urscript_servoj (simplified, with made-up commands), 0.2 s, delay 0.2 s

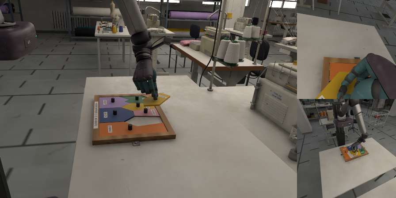R joints -1 64 13 88 115 -61 3, 557 -55 103, 32 -17 -93, -48 -88 0, 3, tips 15 32 124, 16 57 126, 6 44 69, -10 40 62, -20 38 55. Torso joints 886. Base. Camera 310 -785 427, 27 87 -40, 96 -27 4
servoj([-0.0162, 1.1170, 0.2248, 1.5440, 2.0153, -1.0734, 0.0537])
rq_move(246)
set_thumb([0.015, 0.032, 0.124])
set_index([0.016, 0.057, 0.126])
set_middle([0.006, 0.044, 0.069])
set_ring([-0.010, 0.040, 0.062])
set_little([-0.020, 0.038, 0.055])
set_torso([0.886])
set_base([0.000, 0.000, 0.0000])

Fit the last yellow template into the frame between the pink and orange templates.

servoj([0.0294, 1.1574, 0.2566, 1.4416, 2.2383, -1.2327, 0.1715])
rq_move(255)
set_thumb([0.016, 0.043, 0.121])
set_index([0.018, 0.046, 0.121])
